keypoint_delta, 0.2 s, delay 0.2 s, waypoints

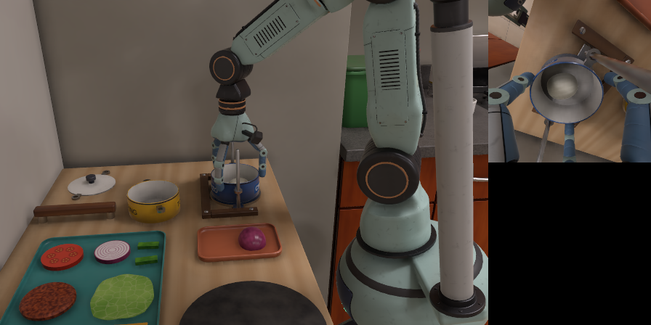R -30 453 963, -1 100 -1, -99 -1 -11, 117, tips 0 -67 146, 58 33 147, -57 33 146. Base. Camera 510, 0 40 91, 100 1 0

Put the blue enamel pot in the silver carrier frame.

R513463490469511509482486494t500502500i500500501m500500501 B499500500
